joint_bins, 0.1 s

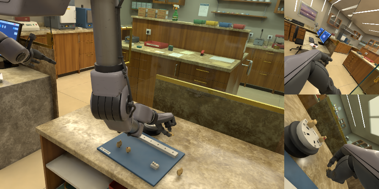R joints -6 5 59 -84 -37 85, 419 -406 51, 10 -55 -83, 88 -35 33, 1, tips 14 35 124, 21 56 125, 5 45 63, -12 43 56, -28 40 51. L joints -28 10 132 156 41 -75, 422 217 310, 80 -37 -47, -43 -90 -3, 96, tips 15 12 123, 26 -105 124, 5 -106 125, -16 -106 122, -40 -102 103. Torso joints 727. Base. Camera -429 -424 580, 90 18 -39, 23 -97 9

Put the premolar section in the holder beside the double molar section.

127 127 132 132 127 135 0 128 128 128 128 128 128 128 128 128 128 128 128 128 128 128 128 128 128 128 128 128 255 128 128 128 128 128 128 128 128 128 128 128 128 128 128 128 128 128 128 128
